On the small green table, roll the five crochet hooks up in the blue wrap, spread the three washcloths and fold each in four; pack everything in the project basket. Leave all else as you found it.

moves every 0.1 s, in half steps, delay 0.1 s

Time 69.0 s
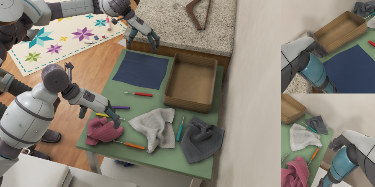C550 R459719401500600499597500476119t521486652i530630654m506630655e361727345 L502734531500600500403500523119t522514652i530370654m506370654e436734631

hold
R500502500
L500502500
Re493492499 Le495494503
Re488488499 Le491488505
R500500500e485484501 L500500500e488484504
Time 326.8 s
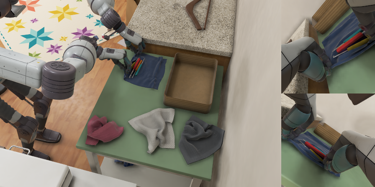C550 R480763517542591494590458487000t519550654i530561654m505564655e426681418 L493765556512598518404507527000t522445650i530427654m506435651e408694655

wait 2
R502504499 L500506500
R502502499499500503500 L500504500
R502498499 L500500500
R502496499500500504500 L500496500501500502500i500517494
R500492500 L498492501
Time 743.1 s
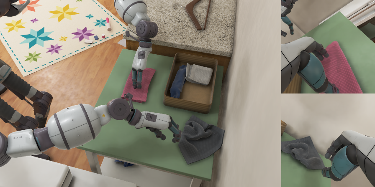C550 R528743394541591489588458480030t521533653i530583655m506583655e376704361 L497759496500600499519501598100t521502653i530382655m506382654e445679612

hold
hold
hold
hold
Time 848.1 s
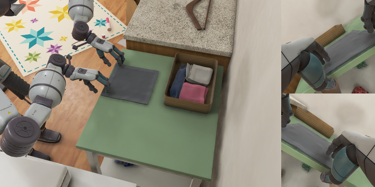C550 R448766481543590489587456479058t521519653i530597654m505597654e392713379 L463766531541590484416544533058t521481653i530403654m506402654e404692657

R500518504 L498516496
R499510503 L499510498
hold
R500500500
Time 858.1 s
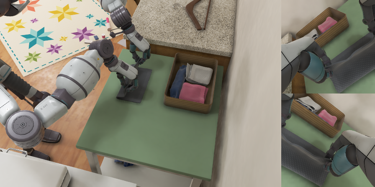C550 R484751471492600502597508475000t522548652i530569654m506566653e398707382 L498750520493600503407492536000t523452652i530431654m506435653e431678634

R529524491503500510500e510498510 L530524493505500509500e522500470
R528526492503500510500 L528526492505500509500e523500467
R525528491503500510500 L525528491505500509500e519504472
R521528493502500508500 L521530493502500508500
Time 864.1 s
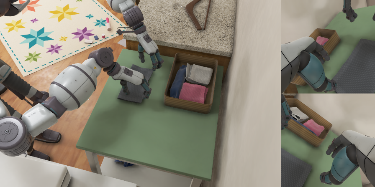C550 R494743454510599498597490479061t521517653i530599655m505599655e389702371 L511747511505600497428506569067t522486653i530398655m506398655e435676630

R479484466500498500500t500499500i500501500m500501500e470482469 L485500485501534502500t500501500i500499500m500499500
R478484467499496498500t500499500e468484469 L482504483502536504500t500504500i500496500m500496500
R475484466i500501500m500501500e463488468 L481504481501538502500t500501500i500499500m500499500
R474484464501498497500t500499500e461488469 L480506479501538502500t500504500i500496500m500496500
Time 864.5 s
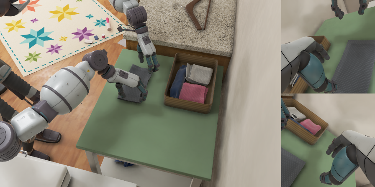C550 R489739446512599498598488482063t521516653i530600655m505600655e382699364 L507747507503600497450504586074t521489653i530395655m506394655e436676628

R473482467501496497500t500499500i500501500m500502500 L480506479501536502500t500501500i500499500m500499500
R473484467t500499500 L478510480501536502500t500505500i500496500m500496500
R473484467499496498500t500499500i500501500 L478510480501536502500t500502500i500499500m500499500e515512474
R474486468t500499500 L481510481503536501500t500505500i500496500m500496500
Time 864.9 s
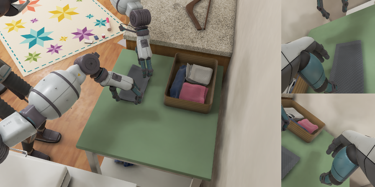C550 R483735439514599498598486485065t521515653i530601655m505601655e374697358 L502749503501600497475503597080t521492653i530392655m506391655e438679625

R475486470501496497500t500499500i500502500 L483508482503534501500t500501500i500499500m500499500
R476488472t500499500 L485510485503530501500t500504500i500496500m500496500
R475488475500498500500 L485512490503528501500t500501500i500498500m500499500
R476488476499498498500 L485512490501526502500t500504500i499496500m500496500
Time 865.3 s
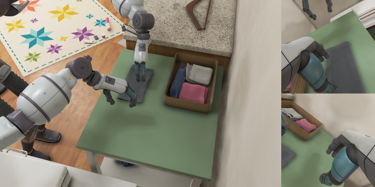C550 R478732433516599498598484487067t521514653i530602655m505602655e365695353 L498751499500600498500502600087t521496653i530389655m506388655e441682619

R474488477499496498500t500499500m500501500 L487516489501522502500t500502500i499499500m500498500
R474488477 L488518490503518501500t500504500i500497500m500496500
R475488479502498499500 L488518490502516499500t500502500m500498500e508504482
R477490483502498499500 L489518492502514499500t500503500i500497500m500497500
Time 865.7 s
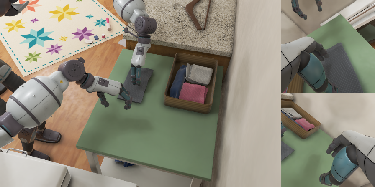C550 R473730428517599498598483489068t521514653i530603655m505602655e358693349 L496754497500600499516501599093t521499653i530386655m506385655e443685615

R480492484500498500500t500499500m500501500 L493520495500512500500
R484494488 L495520496501508502500
R489496492 L499520498501504502500i500499500
R490496494 L500520500500502500500
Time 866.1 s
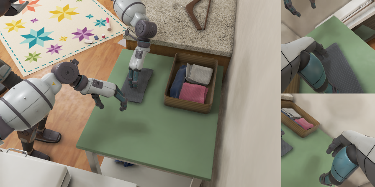C550 R468728424518598498598482490069t521513653i530603655m505603655e352691346 L494758496500600500526500597099t521502653i530383655m505382655e444687612

R493496495 L498520501
R495498496 L500516500
R496498497 L500514500
L500510500
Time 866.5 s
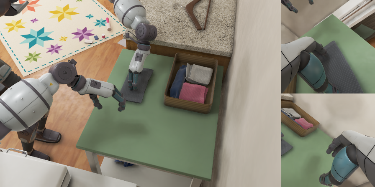C550 R467727423517598498598482490070t521513653i530603655m505603655e350690345 L494762496500600500527500596100t521502653i530382655m505382655e444689611

L500506500
hold
hold
hold
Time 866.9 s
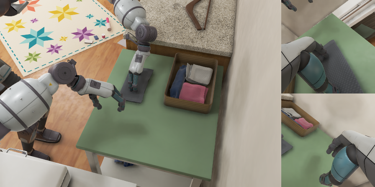C550 R466727423517598498598483490070t521513653i530603655m505603655e350690345 L494763496500600500527500596100t521502653i530382655m505382655e444690611

hold
hold
L500502500
hold
L500502500
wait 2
L500500500502502499500
L500502500
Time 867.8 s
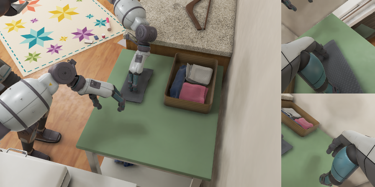C550 R466727423517598498598483490070t521513653i530603655m505603655e350690345 L494764496500600500527500596100t521502653i530382655m505382655e444690611

L500504500
Lm501499500
L500504500
hold
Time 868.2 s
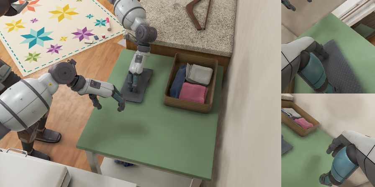C550 R466727423517598498598483490070t521513653i530603655m505603655e350690345 L494764496500600500527500596100t521502653i530382655m506382655e444690611

L500502500500498500500
L500502500500496500500
L498502501500492500500
L499502503500486500500
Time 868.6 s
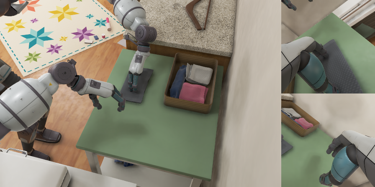C550 R466727423517598498598483490070t521513653i530603655m505603655e350690345 L494764496500600500525500597100t521502653i530382655m507382654e444690611

L497504504502478499500m499500500
L496502505502470499500
L494502506500466500500i500501499
L492502506500466500500
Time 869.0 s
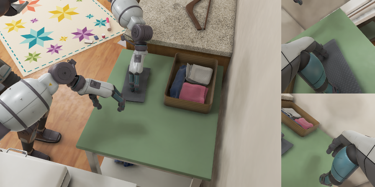C550 R466727423517598498598483490070t521513653i530603655m505603655e350690345 L493764496500600501508499600100t521502653i530382655m506381654e442689615

L492504506500466500500t501500500
L493502508500466500500m500501500
L490502507500466500500
L490502507500466500500i500500501
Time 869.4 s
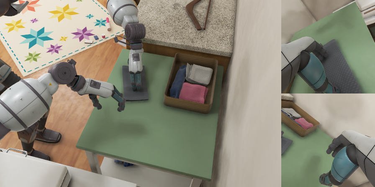C550 R466727423517598498598483490070t521513653i530603655m505603655e350690345 L491764498500600500483500599100t521502653i530382654m506381654e439687621

L490502507500466500500m500502500
L490504507502466499500
L490502507502466499500
L490502510500466500500m499501501
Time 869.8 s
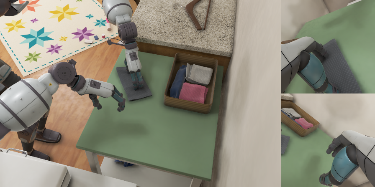C550 R466727423517598498598483490070t521513653i530603655m505603655e350690345 L489764499500600500459500591100t521502653i530382655m506382654e437685625

L490504510500466500500m499501501
L489504508502466499500
L489502508502466499500
L490504510502466499500
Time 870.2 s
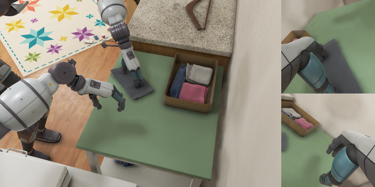C550 R466727423517598498598483490070t521513653i530603655m505603655e350690345 L487764501500600500438500578100t521502653i530382655m506382655e435687628

L490504510500466500500
L489502508501466502500
L489504508503466501500
L489504508503466501500m500501500
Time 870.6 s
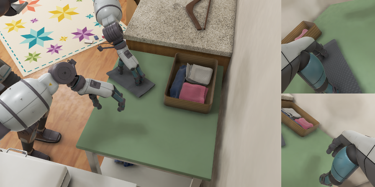C550 R466727423517598498598483490070t521513653i530603655m505603655e350690345 L485764503500600499420500560100t521502653i530382655m505382655e433690629

L487504509502468499500
L488504511503466501500
L487504509503468501500
L490504507503474501500
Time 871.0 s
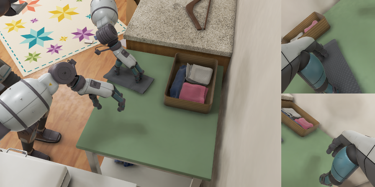C550 R466727423517598498598483490070t521513653i530603655m505603655e350690345 L482764505500600499408501539100t521502653i530382655m506382655e433694628

L494504506503482501500
L496504505503488501500t501501500m500501499
hold
L498502501501498502500
